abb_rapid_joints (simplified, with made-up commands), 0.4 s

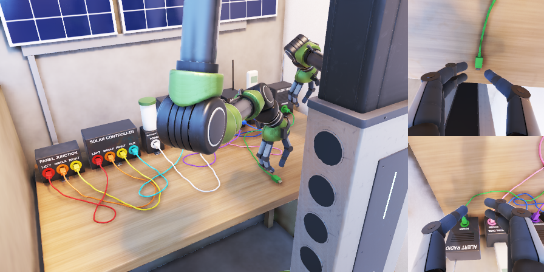R joints 10 -12 111 -38 -83 -97, 415 -344 133, 17 0 -99, 0 100 0, 30, tips 0 -24 146, 12 23 147, -12 23 147. L joints -57 -24 109 30 -55 137, 184 -31 62, -7 0 -100, -1 -100 0, 30, tips 0 24 146, 12 -23 147, -12 -23 147. Torso joints 750. Base. Camera -450 539 584, 80 -41 -45, -48 -88 -4
T_ROB_R: MoveAbsJ [9.9,-12.3,111.1,-38.2,-83.2,-97.1], v10, fine, tool0;
T_ROB_R: g_MoveTo 29.8;
T_ROB_R: Set_thumb [0.0,-23.7,145.6];
T_ROB_R: Set_index [11.5,23.1,146.6];
T_ROB_R: Set_middle [-11.5,23.3,146.7];
T_ROB_L: MoveAbsJ [-56.6,-24.3,108.8,29.5,-55.1,136.8], v10, fine, tool0;
T_ROB_L: g_MoveTo 29.9;
T_ROB_L: Set_thumb [0.0,23.9,145.6];
T_ROB_L: Set_index [11.5,-23.3,146.6];
T_ROB_L: Set_middle [-11.5,-22.9,146.7];
Set_torso [750.2];
Set_base [0.0,0.0,0.0];

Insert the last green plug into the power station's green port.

T_ROB_R: g_MoveTo 30.1;
T_ROB_R: Set_thumb [0.0,-23.6,145.7];
T_ROB_R: Set_index [11.5,23.6,146.3];
T_ROB_R: Set_middle [-11.5,23.5,146.6];
T_ROB_L: MoveAbsJ [-56.8,-23.8,106.7,29.5,-53.1,137.0], v30, fine, tool0;
T_ROB_L: g_MoveTo 30.2;
T_ROB_L: Set_thumb [0.0,24.2,145.7];
T_ROB_L: Set_index [11.5,-23.2,146.7];
T_ROB_L: Set_middle [-11.5,-23.0,147.2];
Set_base [-0.2,0.0,0.0];
